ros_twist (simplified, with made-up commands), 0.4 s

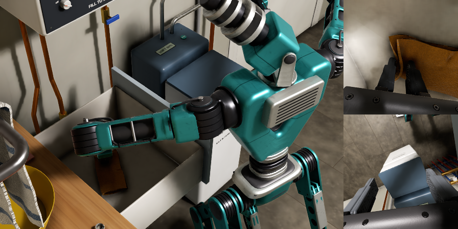R 379 -195 1018, 0 0 -100, 0 100 0, 94. L 443 356 655, 27 -8 -96, -92 29 -28, 23. Camera -669 788 2041, 59 -38 -71, -54 -84 0

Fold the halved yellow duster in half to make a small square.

right_twist: {linear: {x: 0.000, y: 0.000, z: 0.000}, angular: {x: 0.00, y: 0.00, z: 0.00}}
right_gripper: {position: 0.094}
left_twist: {linear: {x: -0.013, y: 0.003, z: 0.003}, angular: {x: -0.04, y: -0.11, z: 0.00}}
left_gripper: {position: 0.017}
